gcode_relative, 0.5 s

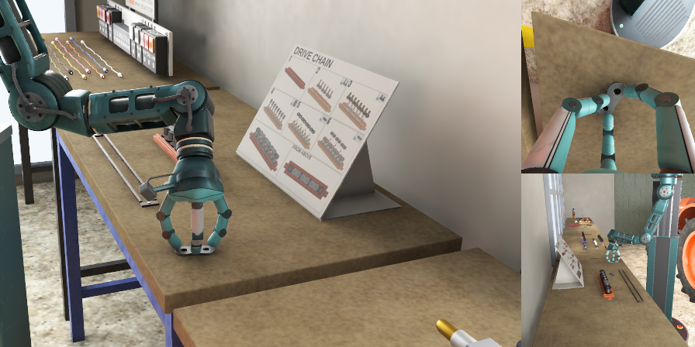R -15 -395 17, 0 -1 -100, 98 20 0, 35, tips 0 -7 150, 31 18 151, -31 18 152. Base. Camera -1065 -529 551, 94 2 -35, 4 -100 4

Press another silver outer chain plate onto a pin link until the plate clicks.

G91 G1 X0.0 Y0.4 Z6.8 A0.0 B0.0 C0.0 S20.1
